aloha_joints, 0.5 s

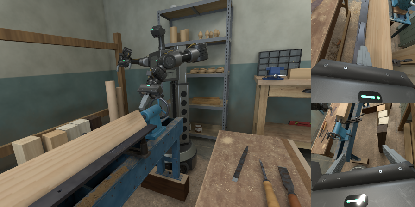R joints 95 41 -61 140 -64 -3 -43, 420 -57 1068, 29 74 -61, 88 -45 -13, 110. L joints 64 98 -75 93 -37 -25 -61, 445 801 903, 56 50 -65, 67 -74 0, 0. Torso joints 640. Camera 586 1489 1082, -28 -93 -23, -95 30 -6
[1.111, 1.711, -1.309, 1.626, -0.650, -0.443, -1.059, 0.00, 1.651, 0.708, -1.065, 2.452, -1.121, -0.053, -0.752, 1.00, 0.640]

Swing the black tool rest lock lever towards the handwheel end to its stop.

[1.166, 1.503, -1.163, 1.677, -0.874, -0.601, -1.010, 0.00, 1.652, 0.713, -1.064, 2.455, -1.122, -0.052, -0.748, 1.00, 0.640]
